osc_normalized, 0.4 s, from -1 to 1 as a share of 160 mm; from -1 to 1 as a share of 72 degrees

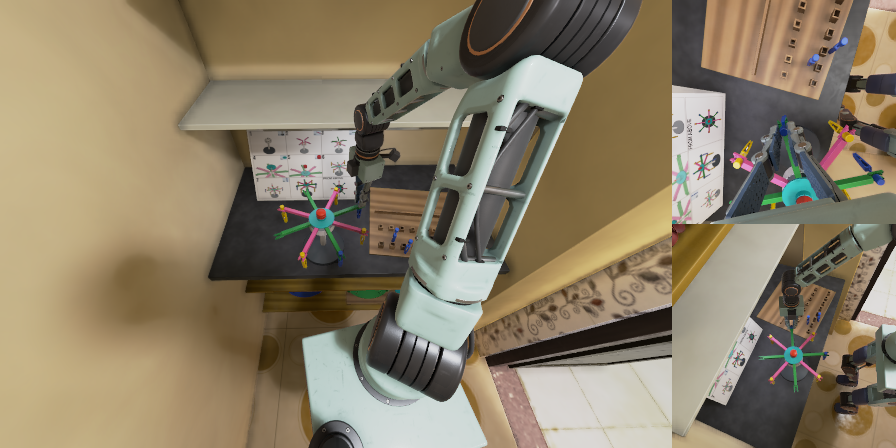R 483 -76 199, 2 0 -100, -98 -21 -2, 13. Camera -7 119 752, 59 -13 -80, -22 -98 0

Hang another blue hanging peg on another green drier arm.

[0.001, 0.002, -0.033, 0.000, 0.000, 0.000, 0.87]
